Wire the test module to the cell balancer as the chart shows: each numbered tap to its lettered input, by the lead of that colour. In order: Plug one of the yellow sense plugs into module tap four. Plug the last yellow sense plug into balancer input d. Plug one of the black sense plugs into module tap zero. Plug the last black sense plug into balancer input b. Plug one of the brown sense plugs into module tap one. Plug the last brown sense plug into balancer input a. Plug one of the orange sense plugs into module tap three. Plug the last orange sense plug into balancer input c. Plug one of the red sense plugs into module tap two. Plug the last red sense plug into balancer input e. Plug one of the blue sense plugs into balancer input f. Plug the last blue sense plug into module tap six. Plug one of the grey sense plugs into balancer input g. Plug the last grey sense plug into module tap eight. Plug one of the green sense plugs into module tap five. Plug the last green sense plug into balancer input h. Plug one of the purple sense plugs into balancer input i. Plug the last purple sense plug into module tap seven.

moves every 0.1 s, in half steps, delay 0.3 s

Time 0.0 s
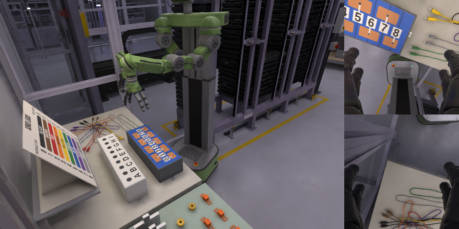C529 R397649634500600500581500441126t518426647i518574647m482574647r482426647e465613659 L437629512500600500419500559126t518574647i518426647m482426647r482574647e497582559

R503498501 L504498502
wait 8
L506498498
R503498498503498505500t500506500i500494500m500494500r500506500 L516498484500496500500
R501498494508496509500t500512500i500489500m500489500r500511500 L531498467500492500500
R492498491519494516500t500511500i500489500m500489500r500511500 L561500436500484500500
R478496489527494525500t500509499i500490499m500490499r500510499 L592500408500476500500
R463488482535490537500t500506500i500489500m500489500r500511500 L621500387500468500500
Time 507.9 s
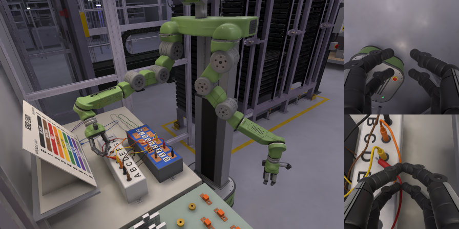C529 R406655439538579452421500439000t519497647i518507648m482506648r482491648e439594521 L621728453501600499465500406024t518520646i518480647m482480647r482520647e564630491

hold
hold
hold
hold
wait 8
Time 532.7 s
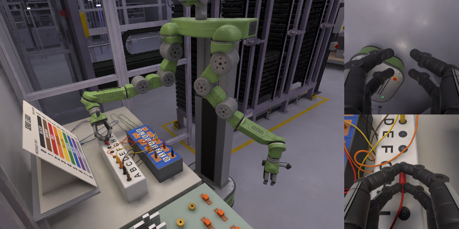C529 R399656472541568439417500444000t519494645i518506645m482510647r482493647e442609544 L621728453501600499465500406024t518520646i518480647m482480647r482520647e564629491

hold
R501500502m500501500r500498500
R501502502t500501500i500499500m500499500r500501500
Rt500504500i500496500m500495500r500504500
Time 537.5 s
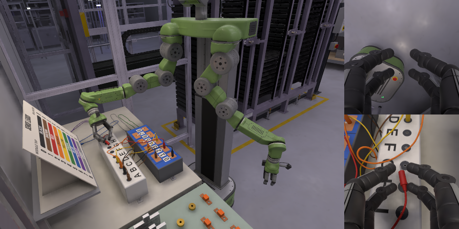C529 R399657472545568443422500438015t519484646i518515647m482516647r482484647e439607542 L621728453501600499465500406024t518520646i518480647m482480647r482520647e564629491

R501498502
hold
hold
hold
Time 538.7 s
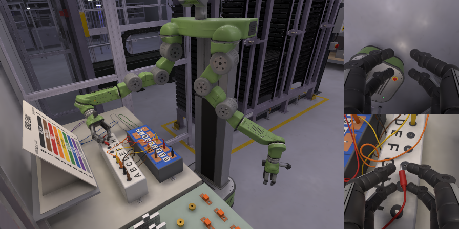C529 R397657472555564446430500429015t519484646i518515647m482516647r482484647e432602539 L621728453501600499465500406024t518520646i518480647m482480647r482520647e564629491

hold
Rt500502500i500497500m500497500r500503500
Rt500505500i500494500m500495500r500505500
Rr500505500
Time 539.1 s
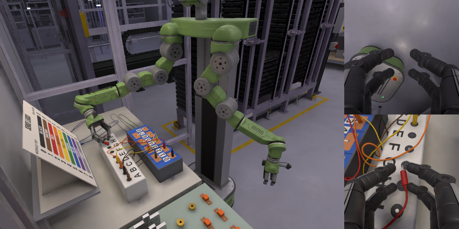C529 R398657472555564446430500429015t519484646i518515647m482516647r482484647e431602539 L621728453501600499465500406024t518520646i518480647m482480647r482520647e564629491

Rt500505500i500494500m500495500r500506500
Rt500505500i500494500m500495500r500506500
Rt500505500i500494500m500495500r500506500
Rt500505500m500495500r500505500
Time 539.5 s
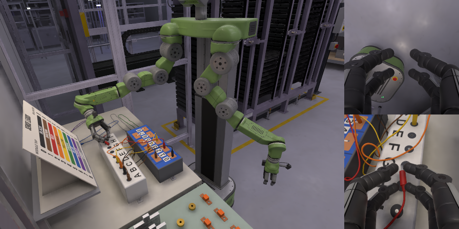C529 R398657472555564446430500429006t519489646i518510647m482512647r482488647e431602539 L621728453501600499465500406024t518520646i518480647m482480647r482520647e564629491

Rt500502499i500495498m500496498r500505498
Rt500504498i500493496m500494497r500506497
Rt500504498i500492496m500493497r500507497
hold
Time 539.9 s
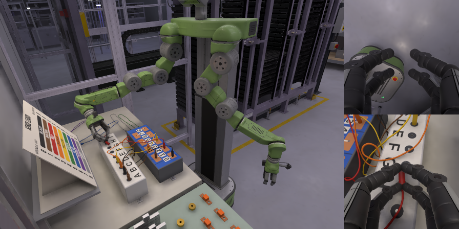C529 R398657472555564446430500429000t519493647i518506648m482507647r482494647e431602539 L621728453501600499465500406024t518520646i518480647m482480647r482520647e564629491

hold
Rt500503499i500495498m500495498r500504498
R500498500t500497499i500503499m500502499r500497499
R500500500t500490500i500511500m500510500r500489500
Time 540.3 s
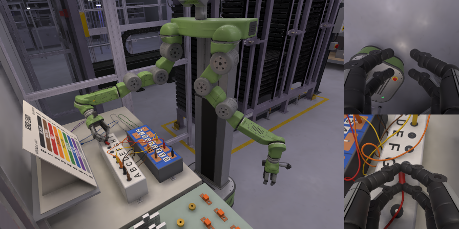C529 R398657472555564446430500429000t519493647i518505647m482507647r482494647e431602539 L621728453501600499465500406024t518520646i518480647m482480647r482520647e564629491

R501504502t500489500i500513500m500512500r500487500
hold
Rt500496500
Rr500498500
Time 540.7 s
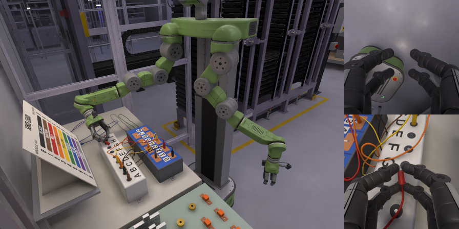C529 R397657472555564446430500429008t519487646i518511646m482511646r482489646e431602539 L621728453501600499465500406024t518520646i518480647m482480647r482520647e564629491

hold
hold
hold
hold
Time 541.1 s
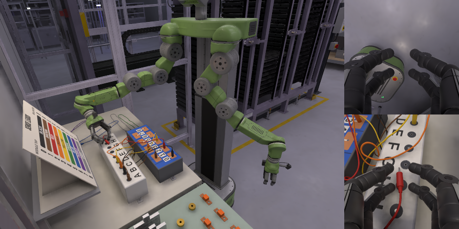C529 R397658472555564446430500429022t519481646i518519647m482519646r482481647e431602539 L621728453501600499465500406024t518520646i518480647m482480647r482520647e564629491

hold
hold
hold
hold
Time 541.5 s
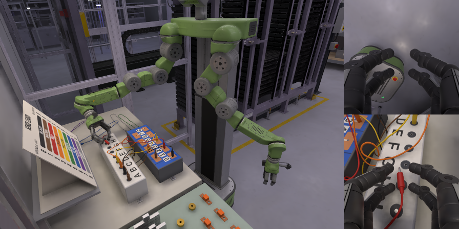C529 R397658472555564446430500429022t519481646i518519647m482519646r482481647e431602539 L621728453501600499465500406024t518520646i518480647m482480647r482520647e564629491

hold
hold
hold
hold
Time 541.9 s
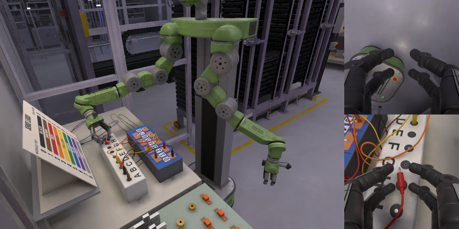C529 R397658472555564446430500429022t519481646i518519647m482519646r482481647e431602539 L621728453501600499465500406024t518520646i518480647m482480647r482520647e564629491

hold
hold
hold
hold
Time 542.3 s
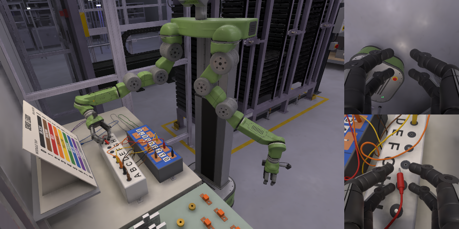C529 R397658472555564446430500429022t519481646i518519647m482519646r482481647e431602539 L621728453501600499465500406024t518520646i518480647m482480647r482520647e564629491

hold
hold
Re496488498 Le507488495
R498500504499496498500
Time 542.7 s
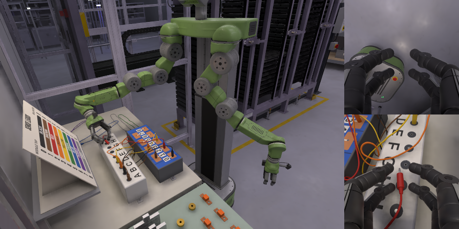C529 R397658472555564446430500429022t519481646i518519647m482519646r482481647e431602539 L621728453501600499465500406024t518520646i518480647m482480647r482520647e564629491

R496500508498492497500
R495500511498492497500
R494498509496494498500
R497498507497496499500e492508498 Le500498500
